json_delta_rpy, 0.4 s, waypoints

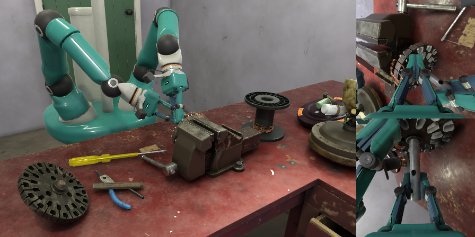R 587 64 82, 51 74 -43, -25 -36 -90, 16. L 653 22 114, 56 -17 -81, -83 -17 -54, 0. Camera 1311 -403 467, -77 49 -41, 53 85 1

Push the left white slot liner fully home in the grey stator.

{"right": {"position": {"x": -1.1, "y": 0.6, "z": -0.7}, "rotation": {"roll": 0.0, "pitch": 0.0, "yaw": 0.1}, "grip": 0.00}, "left": {"position": {"x": -12.8, "y": 18.3, "z": 7.0}, "rotation": {"roll": 5.2, "pitch": -5.8, "yaw": -1.0}}}
